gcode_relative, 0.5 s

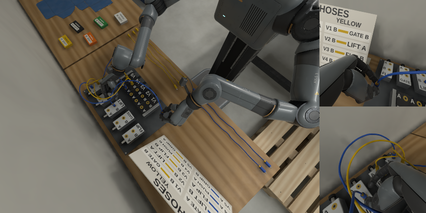R 760 -155 91, 37 59 -71, 57 -75 -33, 11, tips 17 27 124, 25 65 125, 6 44 75, -13 40 67. L 622 90 149, 28 -61 -74, -81 -56 16, 0, tips 17 -37 123, 25 -58 124, 6 -45 64, -14 -43 57. Base. Camera 729 240 754, -18 -29 -94, -78 62 -5

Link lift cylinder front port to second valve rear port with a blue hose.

T1 G91 G1 X-45.4 Y-56.3 Z80.3 A-2.0 B0.7 C0.7 S10.7
T2 G91 G1 X3.3 Y-13.0 Z-2.3 A0.0 B0.0 C-0.3 S0.0
